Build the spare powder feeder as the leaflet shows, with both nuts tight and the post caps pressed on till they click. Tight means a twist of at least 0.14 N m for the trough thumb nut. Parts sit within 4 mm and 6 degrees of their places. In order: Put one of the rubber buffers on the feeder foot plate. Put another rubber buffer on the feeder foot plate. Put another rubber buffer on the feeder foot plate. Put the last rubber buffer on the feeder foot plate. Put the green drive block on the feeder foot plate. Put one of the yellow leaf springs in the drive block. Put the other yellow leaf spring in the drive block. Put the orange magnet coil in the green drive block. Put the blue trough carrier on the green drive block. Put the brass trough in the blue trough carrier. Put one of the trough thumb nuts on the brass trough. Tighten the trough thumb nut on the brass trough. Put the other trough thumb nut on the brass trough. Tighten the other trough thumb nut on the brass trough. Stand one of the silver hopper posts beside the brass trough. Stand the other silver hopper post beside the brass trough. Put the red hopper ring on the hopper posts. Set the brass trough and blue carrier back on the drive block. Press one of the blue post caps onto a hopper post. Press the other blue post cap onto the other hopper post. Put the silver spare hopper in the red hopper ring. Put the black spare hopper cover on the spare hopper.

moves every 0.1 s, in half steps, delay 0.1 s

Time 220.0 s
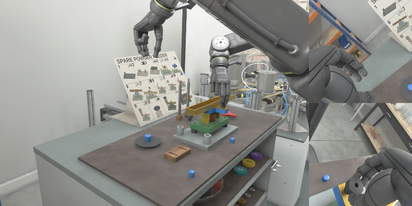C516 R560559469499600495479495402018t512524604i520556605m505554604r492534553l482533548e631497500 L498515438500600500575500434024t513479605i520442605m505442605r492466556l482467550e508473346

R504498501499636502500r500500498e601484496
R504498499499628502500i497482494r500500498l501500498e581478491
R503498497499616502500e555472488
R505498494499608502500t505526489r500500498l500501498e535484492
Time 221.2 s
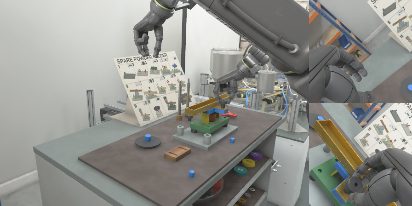C516 R561559469494600502411494546017t511524604i521556606m504552604r491535548l482535543e644497501 L498515438500600500575500434024t513479605i520442605m505442605r492466556l482467550e508473346

Rt506517495i496487496m501496498r500501499
Rt505516495r500501499
Rm501497499
Rt502514496i498489497
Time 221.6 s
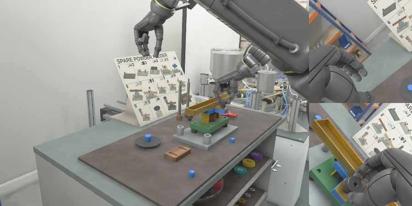C516 R561559469494600503411494546018t514523604i520556606m504552604r492536547l482535543e644497501 L498515438500600500575500434024t513479605i520442605m505442605r492466556l482467550e508473346

Rt500505499i500496499m500499500
R501496498t499500500i501500500m500501500
Rt499499500i500501500m500501500
R502494499500496500500t500499500i499502500m500502500
R502492499500462500500t500498500i499502500m500502500
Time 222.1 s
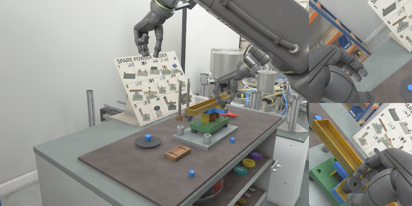C516 R561558469494600503412494546021t514522604i521558606m504553605r492536547l482535543e644497501 L498515438500600500575500434024t513479605i520442605m505442605r492466556l482467550e508473346

R502490499499422498500t500495500i499505500m500505500r500499501l500500501
R502492499499392498500i500503500m500506500l500498502
R500492500501382502500t499497500i500501499r500499505l501498503e546500495
R496494501499380504500m501503500r500499504l500499502e519518501
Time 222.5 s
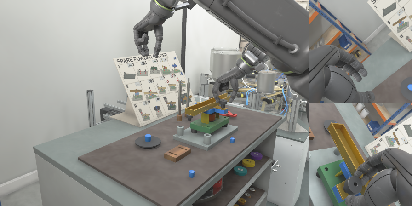C516 R562558469497600501400497507031t513517604i520563606m504559605r492535548l482534544e653498501 L498515438500600500575500434024t513479605i520442605m505442605r492466556l482467550e508473346

R494494502497382505500l501499503
R494494500497380505500i500499500r500500502l500500504
R495494497497374503500t500501500
R494496495495368504500r500500502l500500502
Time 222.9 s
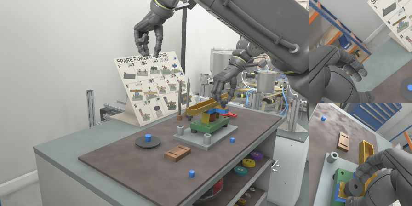C516 R561557470497600498417496444032t513517604i520561605m505561605r492534552l482533548e650503502 L498515438500600500575500434024t513479605i520442605m505442605r492466556l482467550e508473346

R496496493494364502500e400528506
R496498493494366502500r500500502e385516498
R498500492496372501500e382494489
R497504490498382501500e377446471
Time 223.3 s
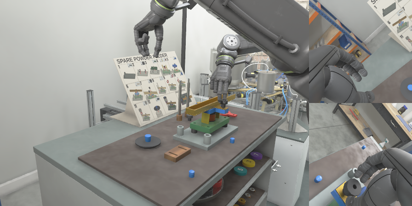C516 R560557469499600494477494403031t513518604i520561605m505561605r492534554l482533550e634506502 L498515438500600500575500434024t513479605i520442605m505442605r492466556l482467550e508473346

R500502494500416500500r500500501e401432468
R501500498502452499500
hold
hold
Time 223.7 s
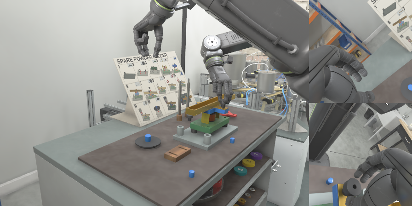C516 R560558468501600494522494403031t513518604i520561605m505561605r492534555l482533550e623498499 L498515438500600500575500434024t513479605i520442605m505442605r492466556l482467550e508473346

hold
hold
hold
R502500499t500502500i500498500m500498500
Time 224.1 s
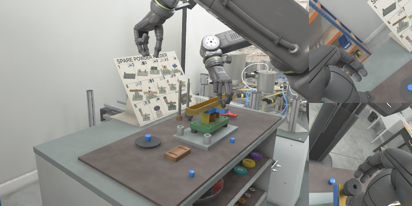C516 R560558469501600494524494403031t513518604i520561605m505561605r492534555l482533550e622498499 L498515438500600500575500434024t513479605i520442605m505442605r492466556l482467550e508473346

R502504501t500505500i500495500m500496500
R505504503
R504502501500508500500t500504500i500495500m500496500
R504500501500542500500t500499500i500499500m500496500e536498508
R502502501500584500500m500496501
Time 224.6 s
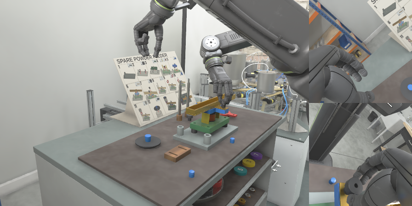C516 R560558469501600494521494402023t512521605i520557606m505556605r492534555l482533550e624498499 L498515438500600500575500434024t513479605i520442605m505442605r492466556l482467550e508473346

R505502503500616500500t501505499i499496499m500499500e606518521
R505500503500630500500t502518495i499491497m500495497r500500498l500500499
R505498503499636502500t503527491i498486496m499489495l501500498
R504498501499636502500t504528489i498484495m499487494r500500497e601488496
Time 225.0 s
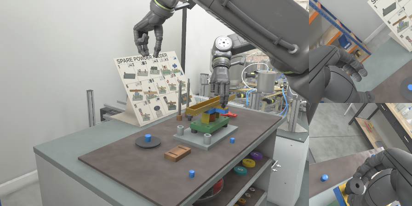C516 R561559470499600496461496408019t511524604i520556605m506555605r492534554l482533549e641499502 L498515438500600500575500434024t513479605i520442605m505442605r492466556l482467550e508473346

R504496499499628502500l501500498e581482491
R503496497499616502500t505526489i497483494m500487494r500500498l500500498
R503496495499608502500r500500498l500500498e533476490
R503498495499606502500t506526489i497483494r500500498l500500498e518506499
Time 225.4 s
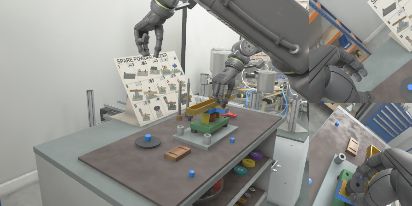C516 R561559470496600498411496455017t510525604i521556605m506554604r492534552l482533547e652494500 L498515438500600500575500434024t513479605i520442605m505442605r492466556l482467550e508473346

R503498495499608504500e502532508
R501496496501616504500t507526489r500500498l500501498
R499494498504622505500
R499494498504594505500
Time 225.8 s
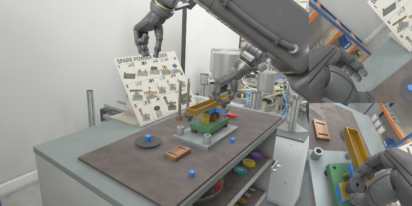C516 R562559470496600500400496506017t510525604i521556605m506554604r492534550l482533545e652498501 L498515438500600500575500434024t513479605i520442605m505442605r492466556l482467550e508473346

R498494499502556506500t507526489r500501498l500501499
R499496498
Rt507524490i496485495m498489495
R504498499502502499500t507518494i497487496m499492497r499501499l500501499
